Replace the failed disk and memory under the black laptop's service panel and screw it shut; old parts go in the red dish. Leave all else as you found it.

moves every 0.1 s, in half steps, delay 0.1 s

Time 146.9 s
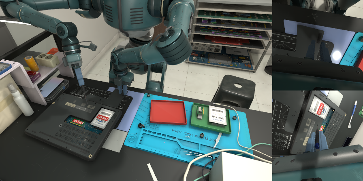C543 R438618387513591461528459413010e366553444 L477652408500600501593501463016e528561363

R500502500 L482470398500484500500
R500508500 L478478394500468500500
R500518500 L475486394500446497500
R500528500 L474492392500422497500
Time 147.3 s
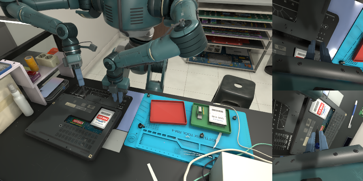C543 R438619387513591461528459413010e366554444 L473647386500600501599500485016e536557362

R500536500 L472498402499408499500
R500540500 L468500416499404499500e486508502
R500534500 L458502438499402499500e471508504
R500524500 L451502463499402499500e463510506
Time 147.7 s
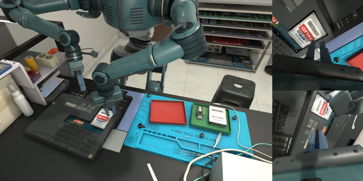C543 R438626387513591461528459413010e366557443 L467646369501600501589499545016e535558362

R501516501 L451504484500408500500e458512508
L456504493499422501500
L466506498499444501500
L480506499499468501500
